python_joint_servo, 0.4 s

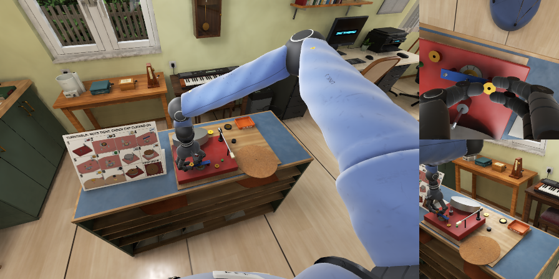R joints 95 15 -117 107 -66 -4 70, 660 21 949, 3 -4 -100, -34 94 -5, 12, tips 0 -21 158, 15 15 160, -15 12 159. Torso joints 859. Base. Head -7 46. Camera 138 -13 1676, 69 -8 -72, -12 -99 0
arm.servo_j([1.659, 0.260, -2.039, 1.863, -1.160, -0.078, 1.227])
arm.gripper.move(0.012)
arm.move_thumb(0.000, -0.021, 0.158)
arm.move_index(0.015, 0.015, 0.160)
arm.move_middle(-0.015, 0.012, 0.159)
torso.move(0.859)
base.move(0.000, 0.000, 0.000)
head.move(-0.118, 0.800)

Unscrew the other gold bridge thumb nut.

arm.servo_j([1.720, 0.225, -2.128, 1.871, -1.074, -0.044, 0.451])
arm.gripper.move(0.000)
arm.move_thumb(0.000, -0.014, 0.155)
arm.move_index(0.015, 0.005, 0.157)
arm.move_middle(-0.015, 0.007, 0.157)
torso.move(0.861)
base.move(0.000, 0.000, -0.001)
